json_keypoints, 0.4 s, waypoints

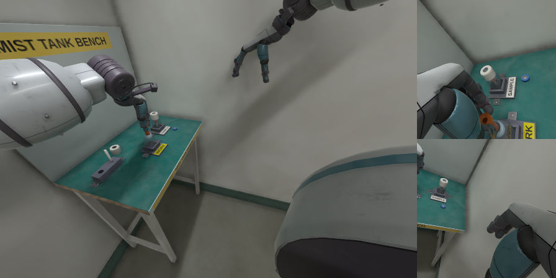R 517 -658 1104, 0 0 -100, 100 0 0, 119, tips 21 -14 152, 30 130 154, 6 130 155. L 775 -272 934, 0 -1 -100, -87 50 -1, 17, tips 21 -37 153, 30 -75 155, 6 -75 154. Base. Camera 232 -65 1251, 52 -60 -61, -75 -66 0
{"right": {"points": [517.2, -658.1, 1224.3, 447.7, -658.1, 1104.3, 586.7, -658.1, 1104.3], "thumb": [21.3, -13.6, 151.9], "index": [30.0, 129.6, 153.6], "middle": [5.7, 130.2, 154.5]}, "left": {"points": [775.4, -270.4, 1054.2, 759.2, -262.3, 934.1, 791.6, -281.1, 934.3], "thumb": [21.2, -37.4, 153.1], "index": [29.9, -75.2, 154.8], "middle": [5.7, -75.2, 154.3]}, "base": [0.0, 0.0, 0.000]}

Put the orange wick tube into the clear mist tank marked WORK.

{"right": {"points": [517.2, -658.1, 1224.2, 447.6, -658.2, 1104.2, 586.6, -658.2, 1104.2]}, "left": {"points": [775.4, -270.2, 1024.5, 765.6, -265.8, 904.4, 785.1, -277.1, 904.6], "thumb": [23.2, -49.4, 150.1], "index": [29.4, -66.1, 152.1], "middle": [6.0, -72.7, 153.3]}}
